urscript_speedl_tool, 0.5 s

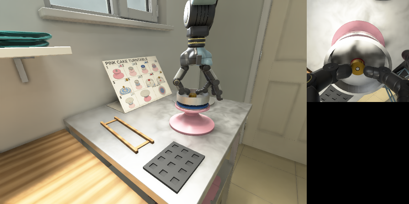R 152 177 545, -1 100 1, 100 1 -7, 20, tips 0 -23 159, 30 94 176, 0 20 161, -30 95 177. Base. Camera 315, -2 35 93, 100 4 0

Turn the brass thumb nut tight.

speedl(in_tool([0.023, -0.002, -0.063, -0.01, -0.01, 0.05]), a=5)
rq_move(207)
set_thumb([0.000, -0.014, 0.000])
set_index([0.000, 0.022, -0.010])
set_middle([0.000, 0.015, 0.001])
set_ring([0.000, 0.021, -0.011])
set_base([0.000, 0.000, 0.000])
